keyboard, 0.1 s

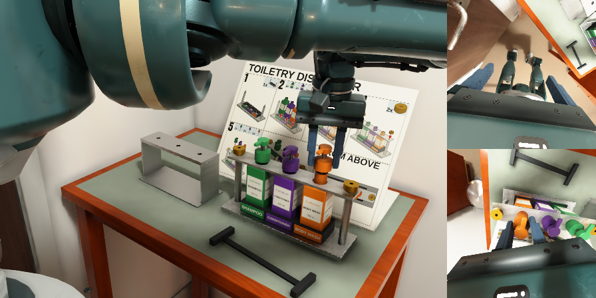R 186 324 659, 0 100 0, -97 0 25, 32. L -305 121 612, 0 100 0, 99 0 -12, 110. Base. Camera 1257, 0 42 91, 100 -1 0

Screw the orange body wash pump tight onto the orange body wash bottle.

R> f1 q1 x6
